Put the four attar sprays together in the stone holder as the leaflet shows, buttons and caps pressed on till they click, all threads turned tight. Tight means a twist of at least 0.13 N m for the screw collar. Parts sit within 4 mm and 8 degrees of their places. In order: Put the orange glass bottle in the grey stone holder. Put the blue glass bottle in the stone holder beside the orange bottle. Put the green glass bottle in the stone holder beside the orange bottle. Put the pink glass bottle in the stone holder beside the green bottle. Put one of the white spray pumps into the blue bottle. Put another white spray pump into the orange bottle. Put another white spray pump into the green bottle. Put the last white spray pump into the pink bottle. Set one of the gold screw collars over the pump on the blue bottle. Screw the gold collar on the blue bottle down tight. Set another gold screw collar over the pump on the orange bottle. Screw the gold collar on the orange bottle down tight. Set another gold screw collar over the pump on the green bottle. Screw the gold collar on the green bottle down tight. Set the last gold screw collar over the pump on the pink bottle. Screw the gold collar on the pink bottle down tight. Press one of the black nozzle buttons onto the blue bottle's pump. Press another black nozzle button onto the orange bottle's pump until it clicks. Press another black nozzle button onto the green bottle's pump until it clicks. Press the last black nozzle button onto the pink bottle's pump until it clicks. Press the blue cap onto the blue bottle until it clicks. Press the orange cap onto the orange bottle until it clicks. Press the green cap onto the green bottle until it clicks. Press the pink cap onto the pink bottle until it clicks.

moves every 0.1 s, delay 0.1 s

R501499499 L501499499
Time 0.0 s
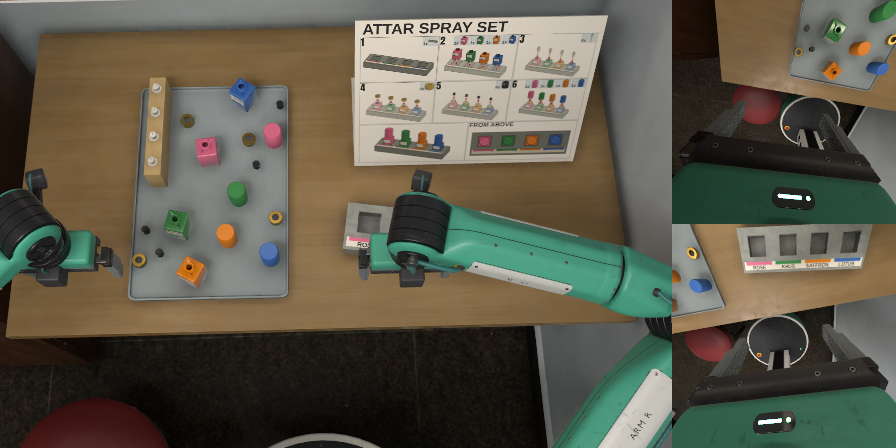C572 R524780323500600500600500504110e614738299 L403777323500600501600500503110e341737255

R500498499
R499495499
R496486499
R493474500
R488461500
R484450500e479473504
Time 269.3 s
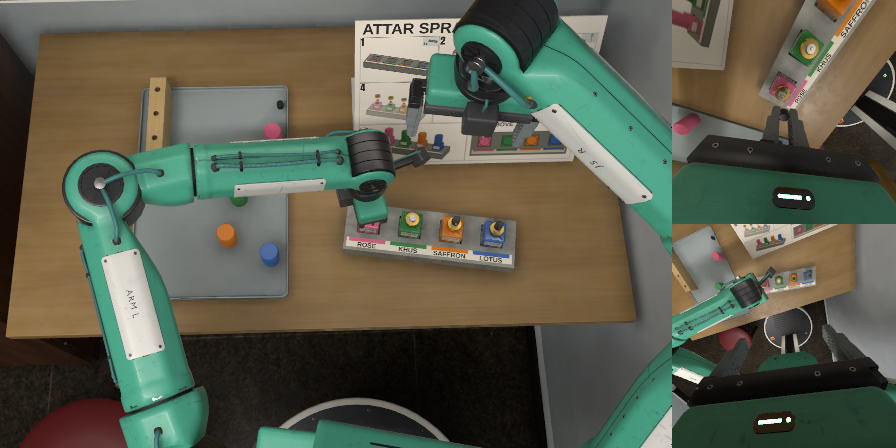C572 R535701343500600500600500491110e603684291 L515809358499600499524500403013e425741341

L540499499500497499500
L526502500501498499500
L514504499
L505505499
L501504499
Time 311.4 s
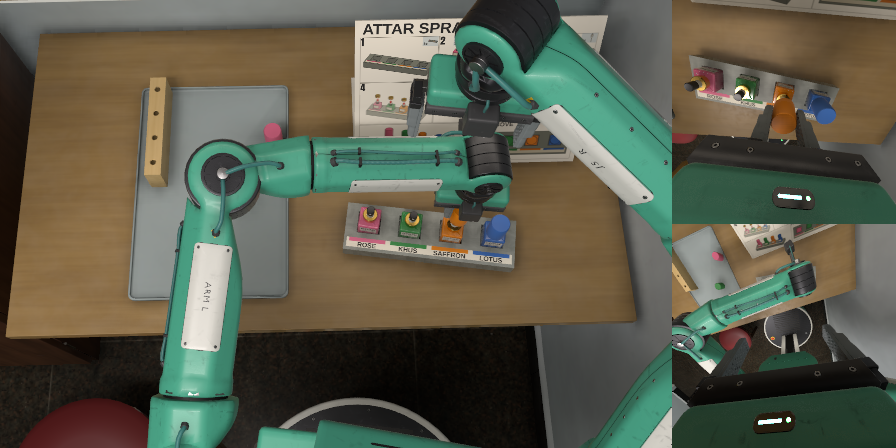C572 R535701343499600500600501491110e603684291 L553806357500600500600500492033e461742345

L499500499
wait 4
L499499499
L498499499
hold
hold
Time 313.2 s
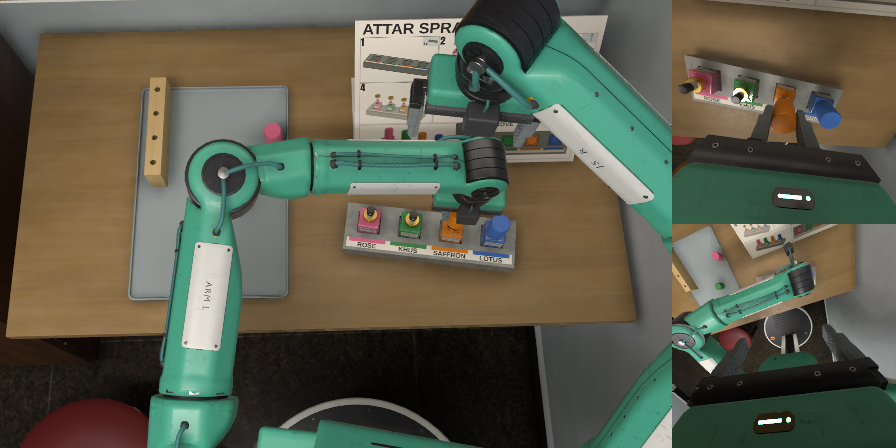C572 R535701343499600500600501491110e604684291 L552811356500600500600500492033e461744345

L500504499
L500503499
L500504499
L499503499
hold
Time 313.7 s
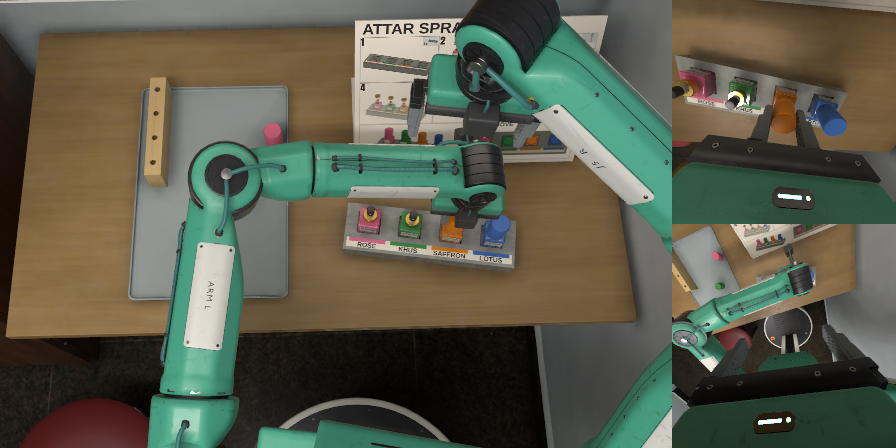C572 R535701343499600500600501491110e603684291 L552814356500600500600500492033e461745345

hold
hold
L500503499
L500507499
L500508499
L499507500
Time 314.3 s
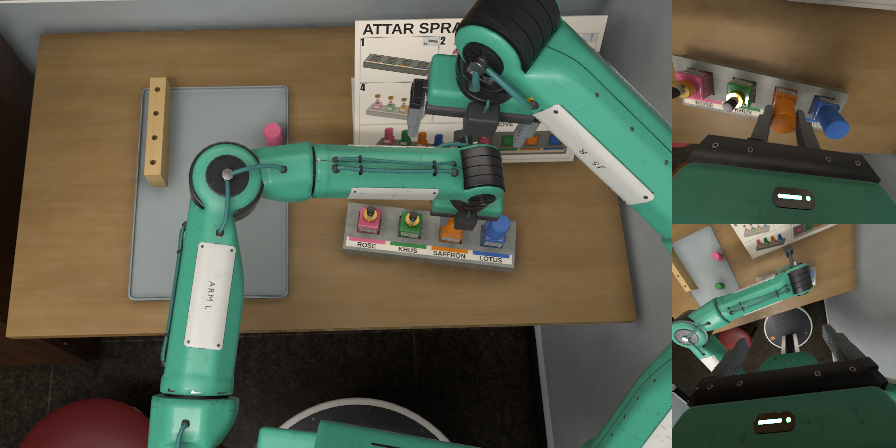C572 R535701343499600500600501491110e603684291 L553816356500600500600500492033e461746346

L499506500
L499508499
hold
hold
L500504499
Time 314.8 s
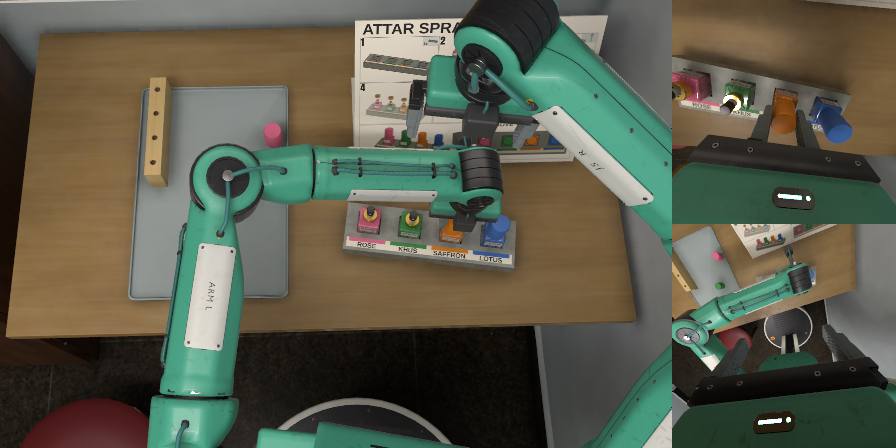C572 R535701343500600500600500491110e604684291 L552818356500600500600500492033e461748346

L500501499
L499497499
L499495499
L499494499
hold
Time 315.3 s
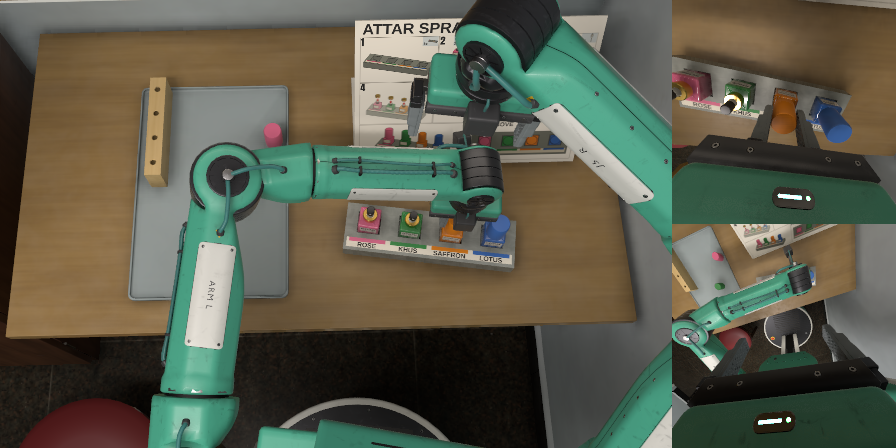C572 R536701344499600500600501491110e603684291 L552817356500600500600500492033e461747346

hold
hold
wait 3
L500500499
L500501499
L500502499
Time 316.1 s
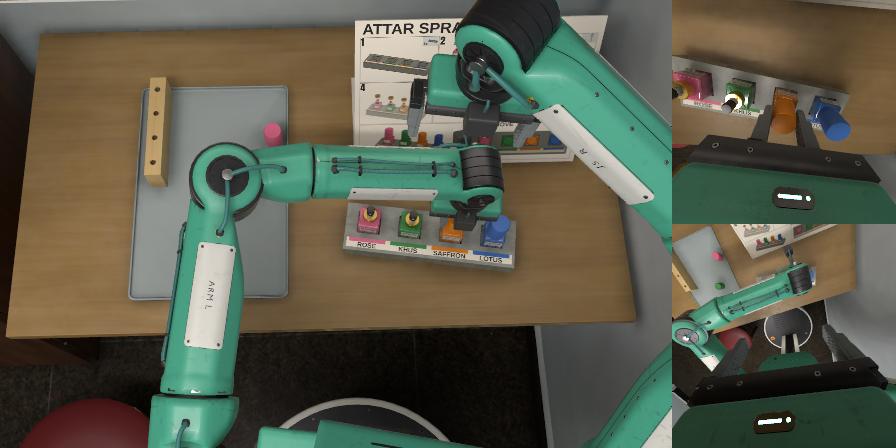C572 R535701343499600500600501491110e603684291 L552817356500600500600500492033e461747346

L499502499
hold
L499499500500500500511
hold
L500499499
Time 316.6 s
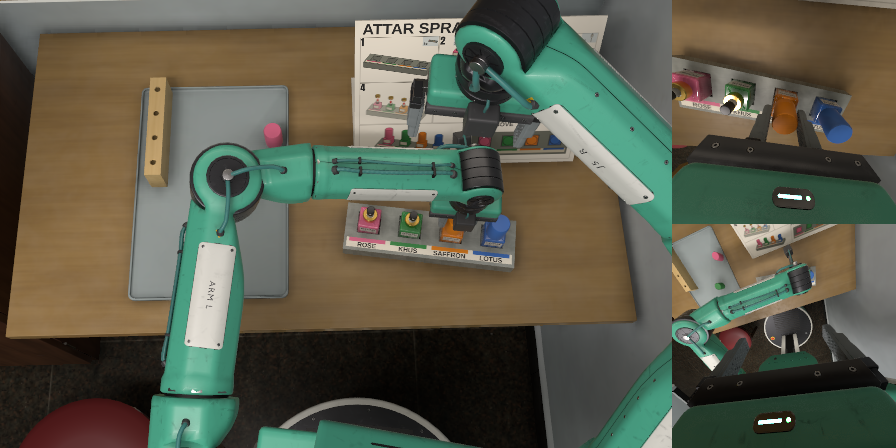C572 R535701343499600500600501491110e603684291 L552818357500600500600500492044e461748346

hold
hold
hold
L499497499
L499492499
L499482499e499489498
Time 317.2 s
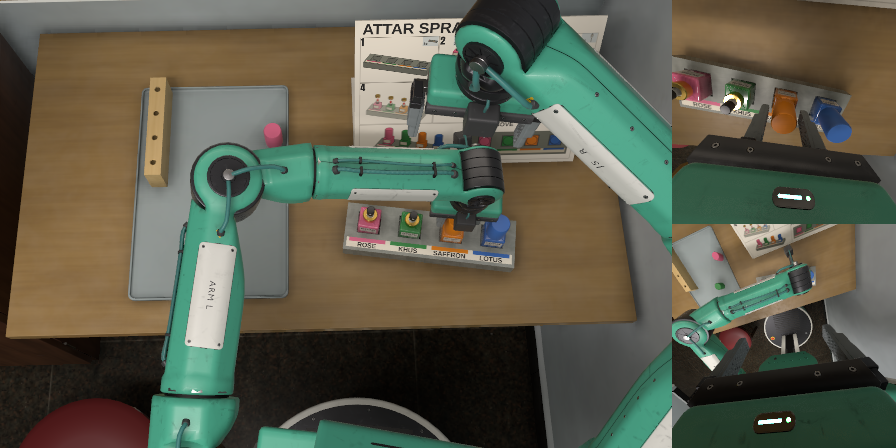C572 R535701343499600500600501491110e603684291 L552817356500600500600500492044e461748346

L498474499
L493473500
L486479502500500500506
L474487504
L461494506
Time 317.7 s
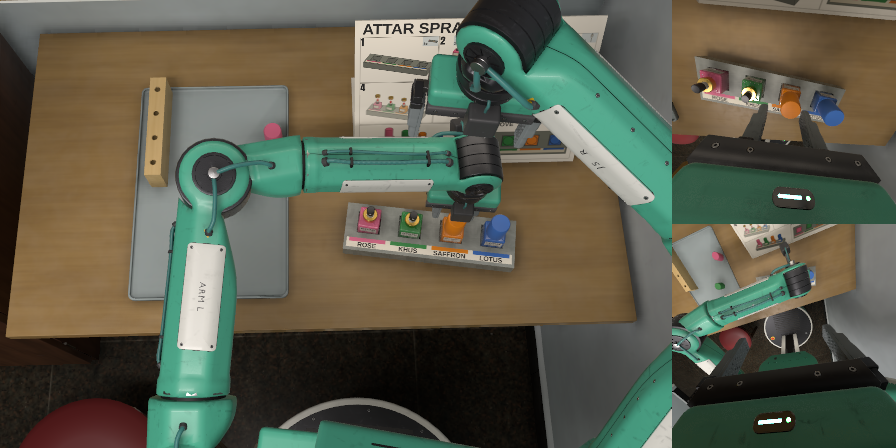C572 R536701343499600500600501491110e603684291 L549806357500600500600500492050e458741345

L448498509e452498498
L440499510e445499495
L436499510e441500491
L435499511e442503488
L434499511e442504484
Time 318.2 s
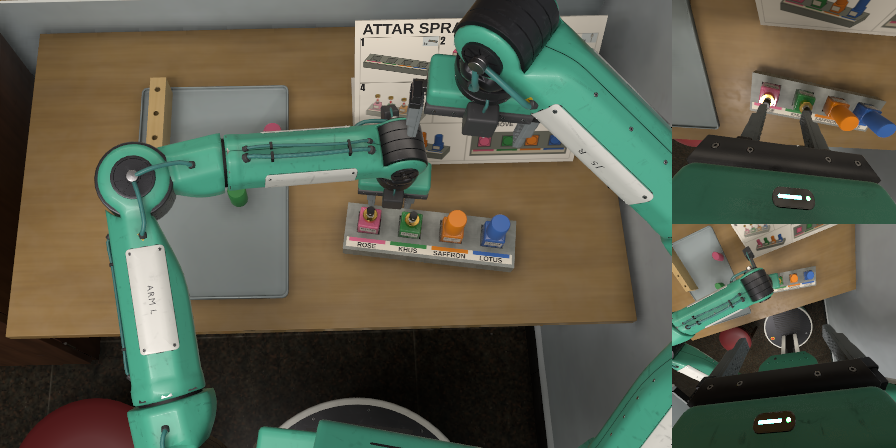C572 R535701343499600500600501491110e603684291 L519805362500600501600500491050e432740343

L434499511e445505481
L434499511e448505478
L435499511e451506476
L436499511e453508474
L437500511e459508474
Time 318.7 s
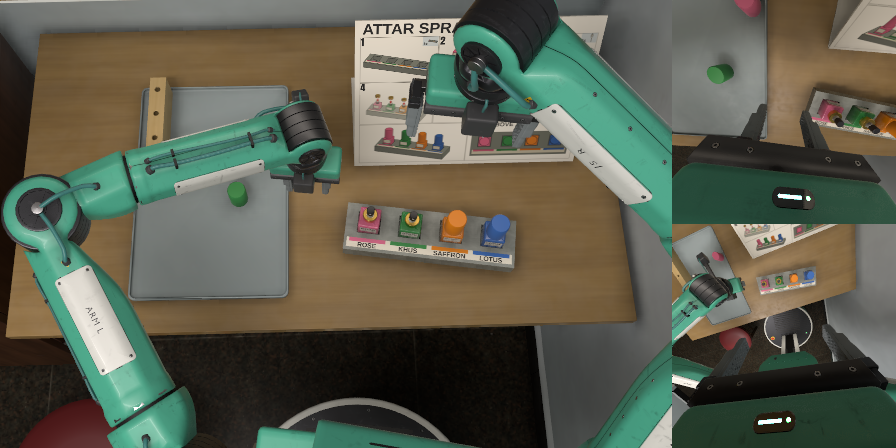C572 R535701343499600500600501491110e603684291 L485805369500600501600500492050e403742332

L440506510e463509474
L447512508e471511478
L459520506e478513483
L471526505e485514489
L484528502e494511496
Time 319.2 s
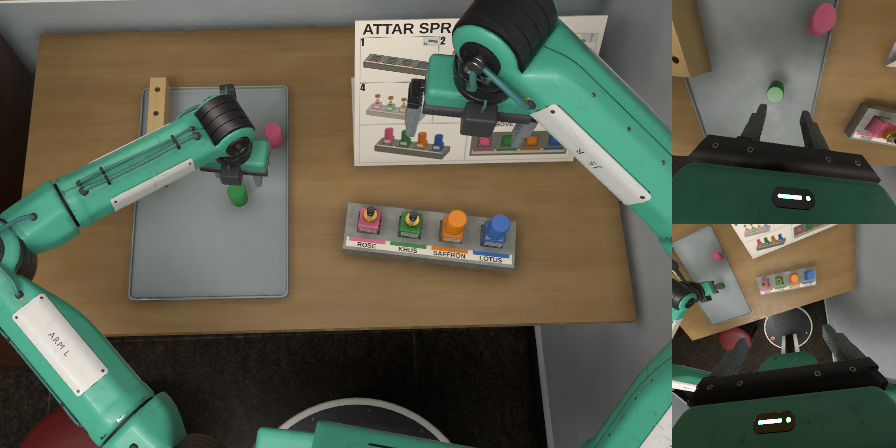C572 R535701343500600500600500491110e603684291 L457812374500600500600500491050e384748319

L493525501e498511500
L499515500e502508503
L500507499e500503501
hold
hold
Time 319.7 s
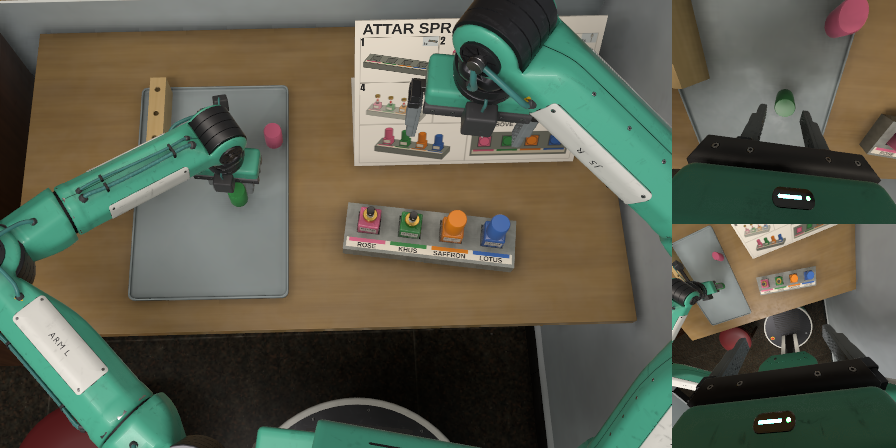C572 R535701343500600500600500491110e604684291 L454821375500600501600500492050e382752317

hold
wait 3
L503499499
hold
hold
hold
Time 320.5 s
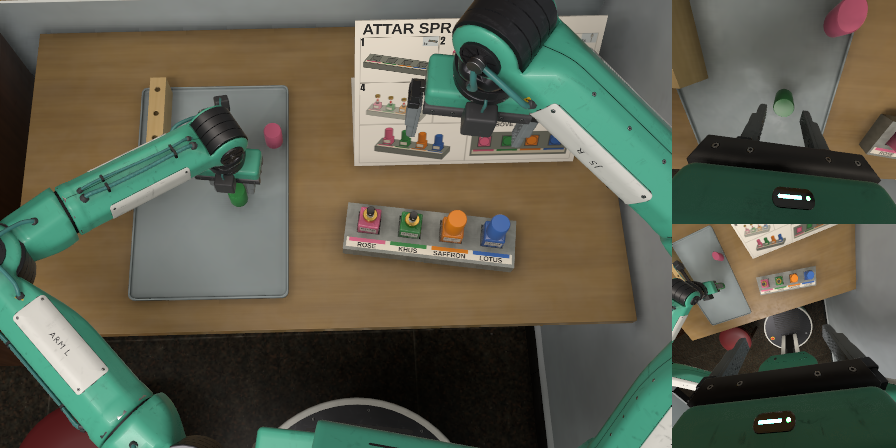C572 R535701343500600500600500491110e604684291 L454821375500600501600500492050e382752318

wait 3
L500504500
L500511500
L500517500
L500519500
L500517499
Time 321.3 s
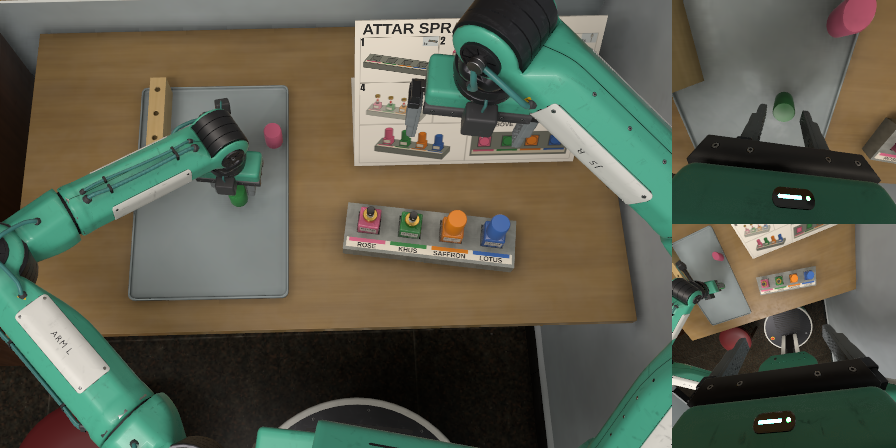C572 R535701343500600500600500491110e604684291 L454826375500600501600500492050e382754318

L501513498
L501506499
hold
hold
L501499499500500500472
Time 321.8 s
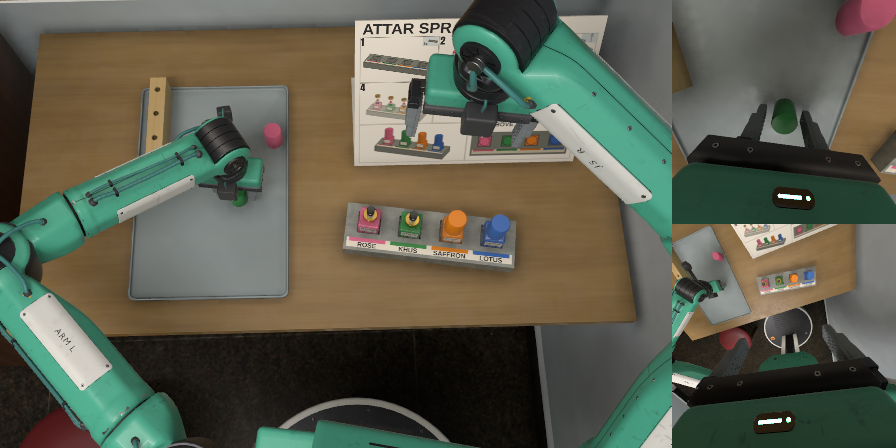C572 R535701343500600500600500491110e604684291 L454832375500600501600500492050e383757319

hold
hold
hold
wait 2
L501495499
L503491498
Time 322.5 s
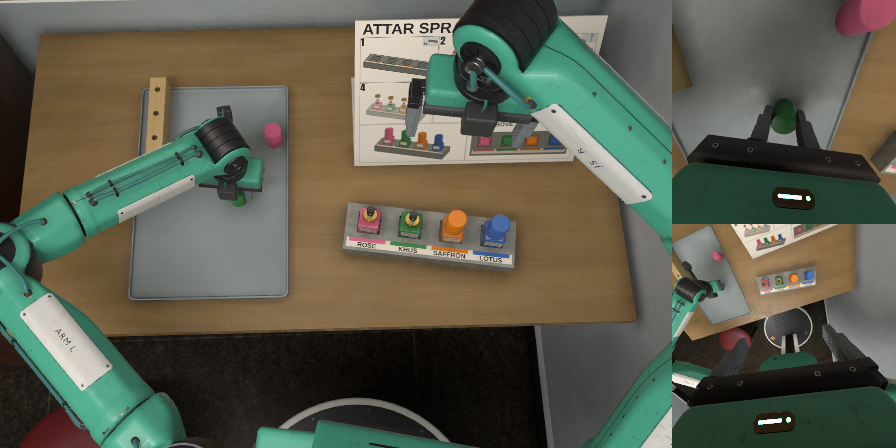C572 R535701343500600500600500491110e604684291 L454832375500600500600500492033e383757319

L510480497
L519470495e509486507
L532461493e517481513
L544458491e524480518
L556459489e532480523
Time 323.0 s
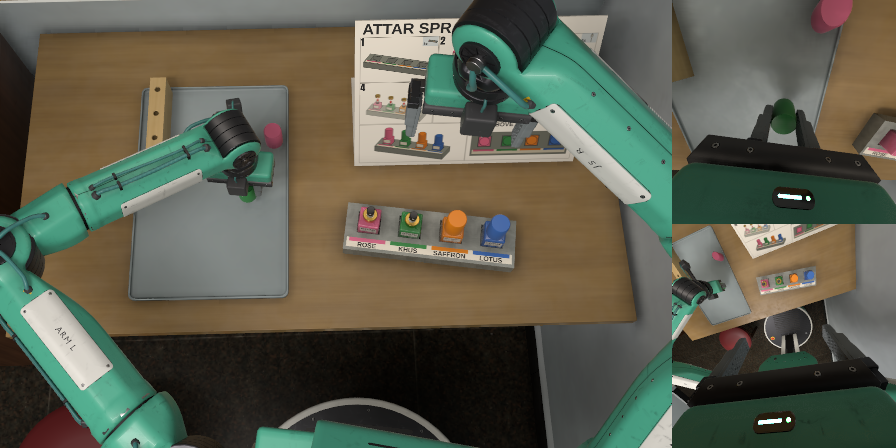C572 R535701343500600500600500491110e604684291 L461820373500600501600500492033e386751321

L562463487e540480526
L565472486e546483527
L566482486e549488526
L566492486e552494525
L565497487e553496522
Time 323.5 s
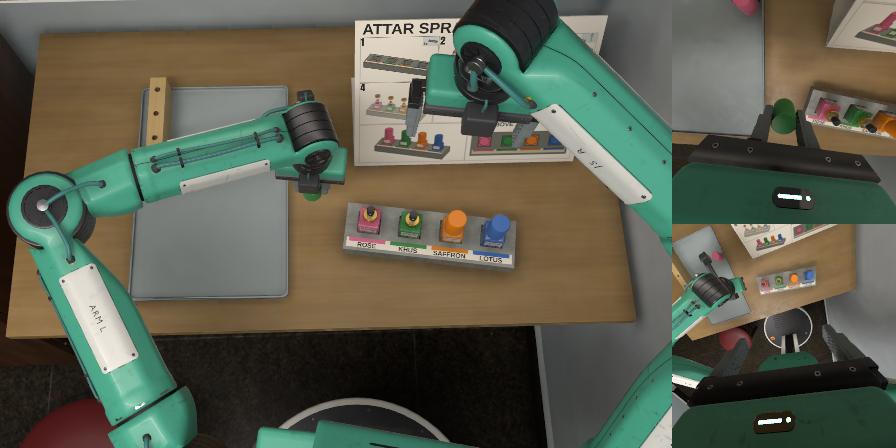C572 R535701343500600500600500491110e603684291 L493804367499600500600501492033e407742334

L564500487e555497519
L561500487e553498515
L553499488
L543500490
L528502493
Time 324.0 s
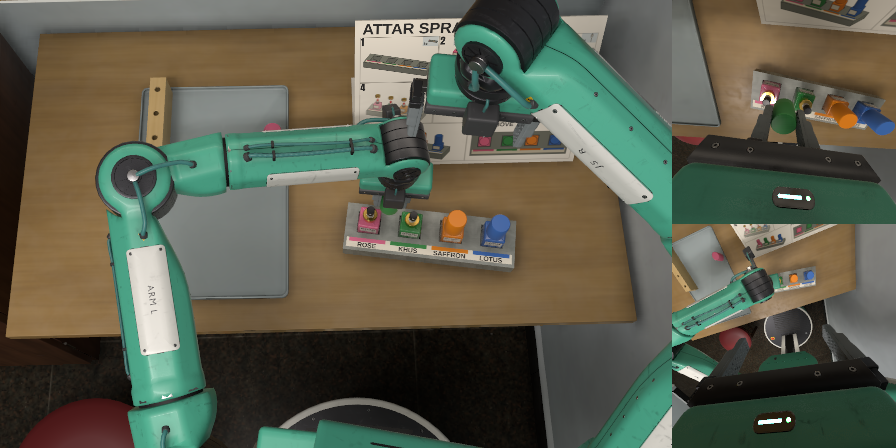C572 R535701343500600500600500491110e603684291 L525804361499600500600501492033e435739343

L516505496
L507505499
L502504499
L499502499
hold
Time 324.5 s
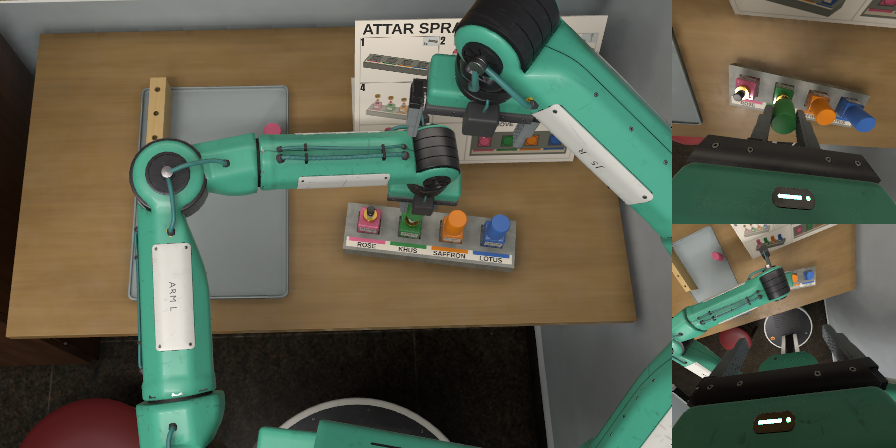C572 R535701343500600500600500491110e603684291 L534806359500600500600500492033e443741345

hold
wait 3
L498500499
hold
hold
hold
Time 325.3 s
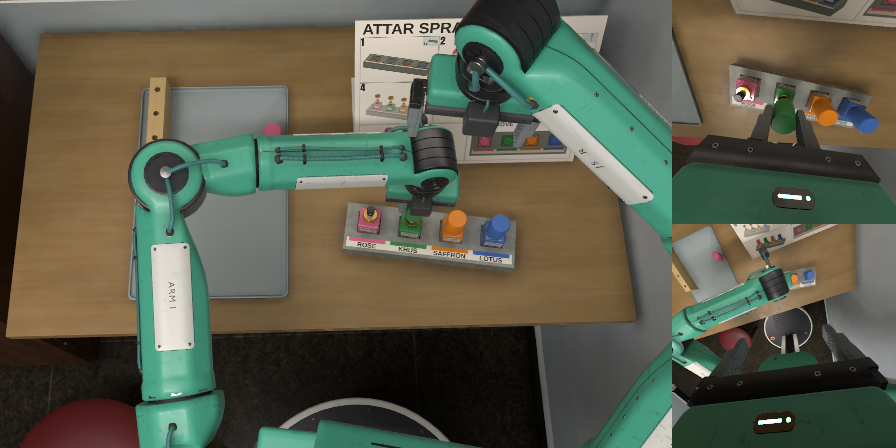C572 R535701343499600500600501491110e603684291 L534807359500600500600500492033e443741345

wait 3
L500504498
L500509497501500499500
L500513497
L500513499
L500509499
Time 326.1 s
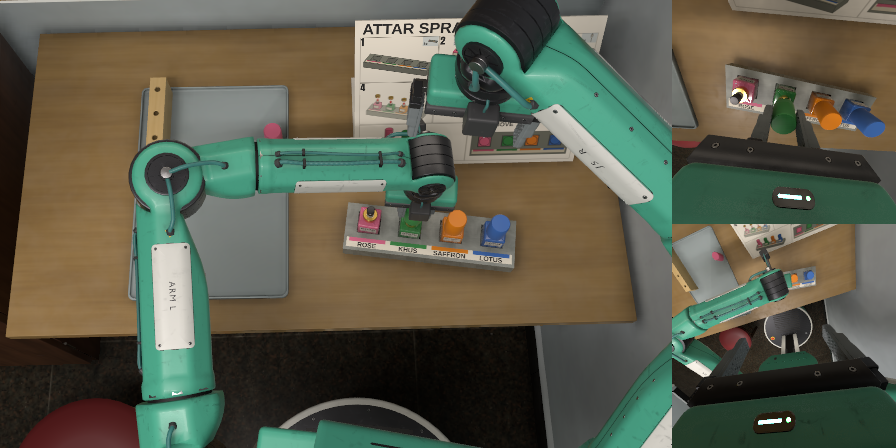C572 R535701343499600500600501491110e603684291 L534811358500600501600500492033e442743345

L500505499
L500504499e501499500
L500504499e501500500
L500502499
hold
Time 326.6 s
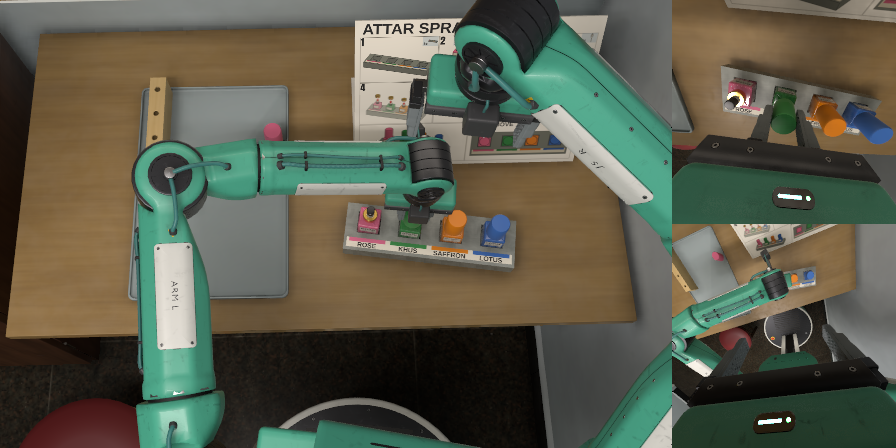C572 R535701343499600500600501491110e603684291 L534814359501600501600500492033e443745345

hold
hold
L500503499
L500507499
L500509499
L499507499
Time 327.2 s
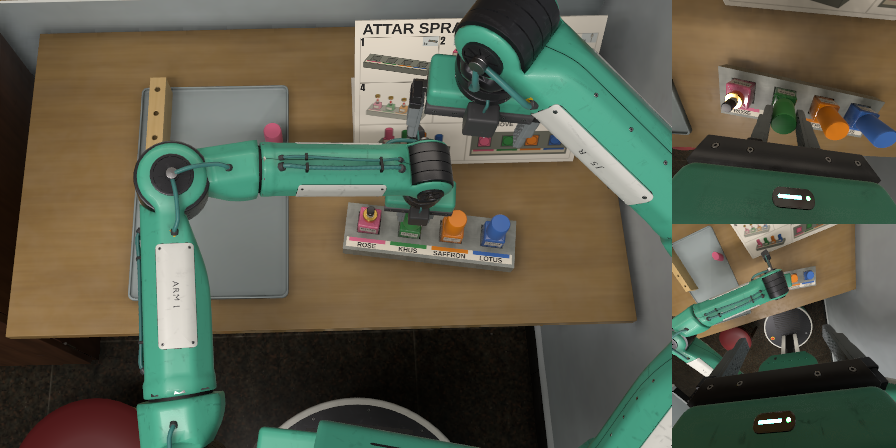C572 R535701343499600500600501491110e603684291 L534816359500600501600500492033e443746345

L499506499
L500507499
hold
hold
L500503499
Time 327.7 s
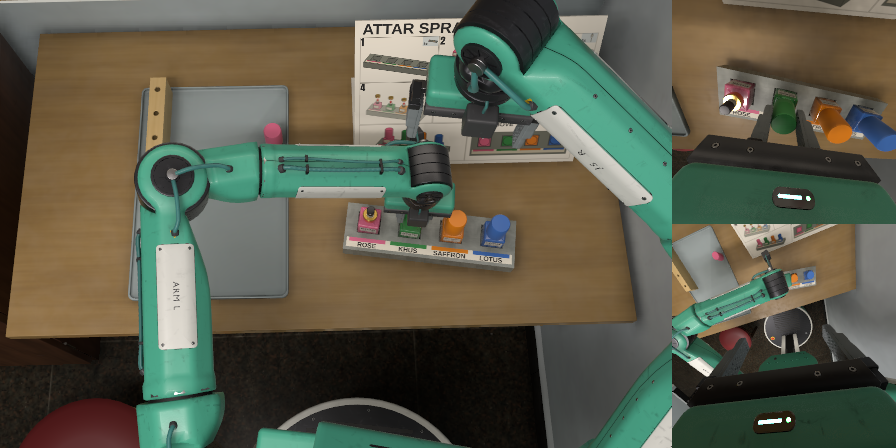C572 R535701343500600500600500491110e603684291 L534818359500600501600500492033e443747346

L500500499
L500497499
L500494499
hold
hold
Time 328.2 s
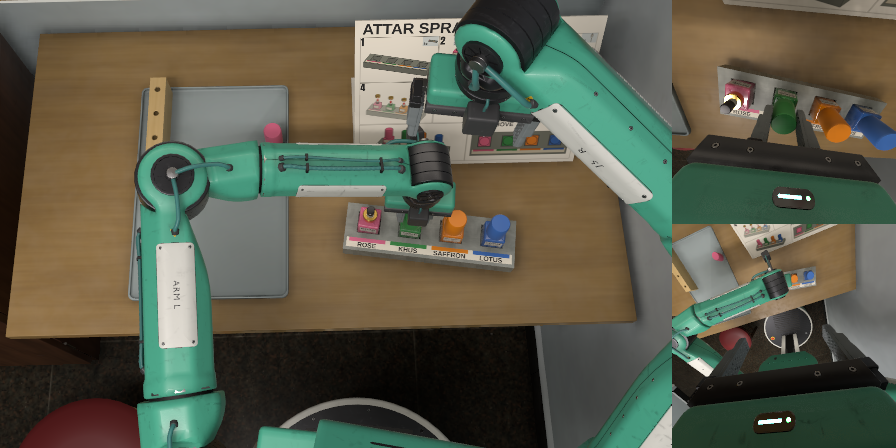C572 R535701344499600500600501491110e603684291 L534817359500600501600500492033e443747346

hold
hold
L500498499
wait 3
L500501499
L500503499
hold
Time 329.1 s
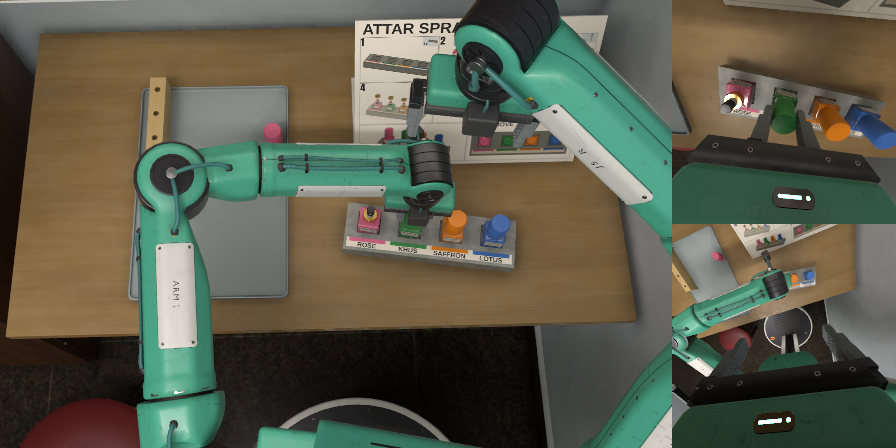C572 R535701343499600500600501491110e603684291 L534817358500600501600500492033e443746346

L500500499500500500511
hold
hold
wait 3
L500497499
L500492499
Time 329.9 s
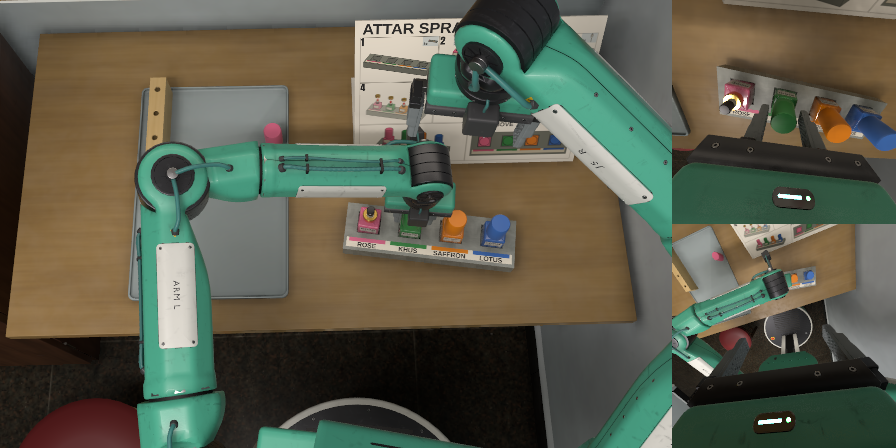C572 R535701343499600500600501491110e603684291 L534817358500600501600500492044e443747346

L500482500
L498474500e499488498
L494474503e495486497
L489479507500500500506
L478487514
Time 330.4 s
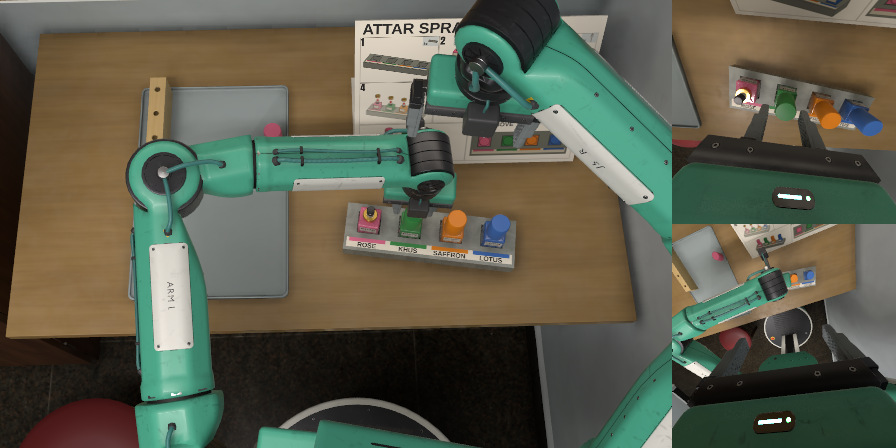C572 R535701343499600500600501491110e604684291 L532806360500600501600500492050e440741344

L468494522
L457498529
L450499534e465505493
L447499537e465503491
L447499537e469504491
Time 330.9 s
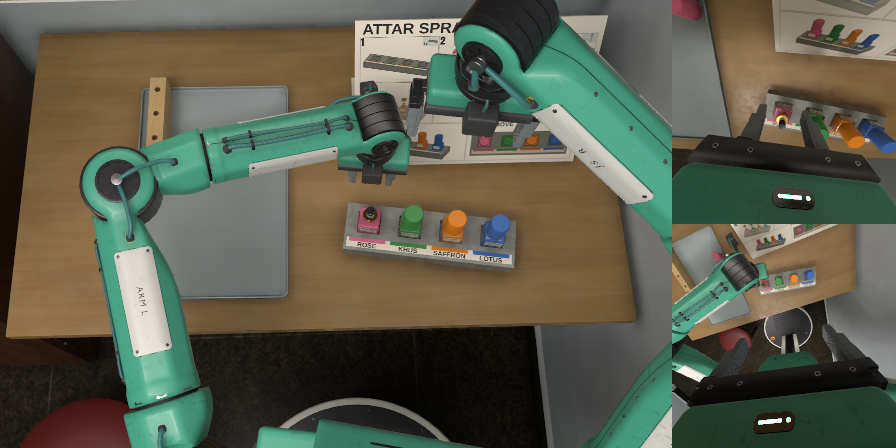C572 R535701344499600500600501491110e604684291 L512805374501600501600500492050e427742342

L446499537e473506492
L445501537e475508492
L447506537500500501500e480508493
L450512535
L457519530
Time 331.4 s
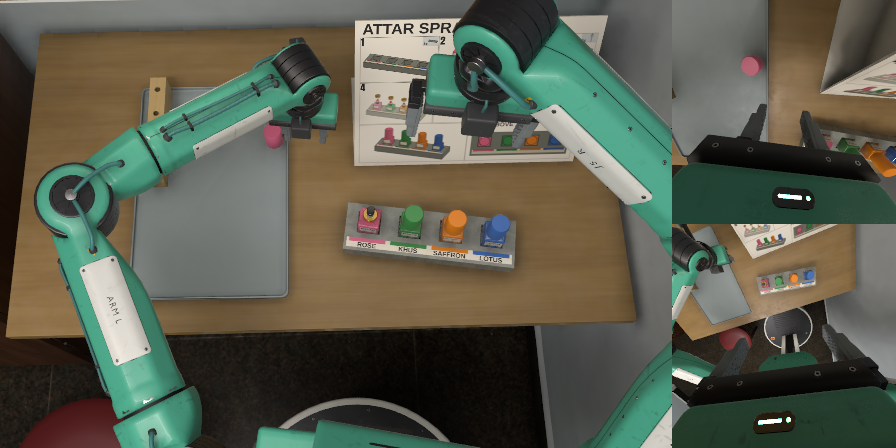C572 R535701343500600500600500491110e603684291 L484807394500600500600500492050e411745337

L464526524
L476527516
L486524509
L495516504
L499508500
